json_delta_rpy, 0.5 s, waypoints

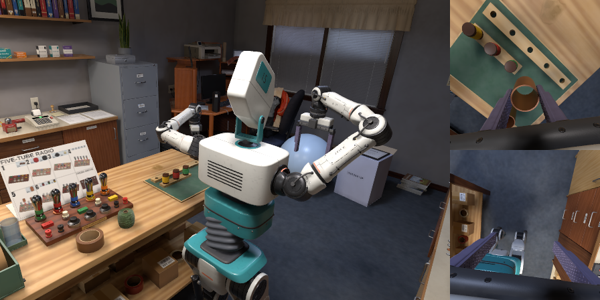R 340 -150 406, 0 0 -100, 0 -100 0, 128. L 392 622 183, 1 1 -100, 62 78 1, 53. Base. Camera -838 -618 884, 72 58 -37, 64 -76 5

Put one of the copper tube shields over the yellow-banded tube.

{"right": {"position": {"x": -0.1, "y": -0.2, "z": 0.0}, "rotation": {"roll": 0.0, "pitch": -0.1, "yaw": 0.0}}, "left": {"position": {"x": -194.9, "y": 46.1, "z": 15.1}, "rotation": {"roll": -0.7, "pitch": 0.2, "yaw": 0.5}, "grip": 0.37}, "base": {"forward": 0.2, "left": 0.0, "turn_left": 0.0}}
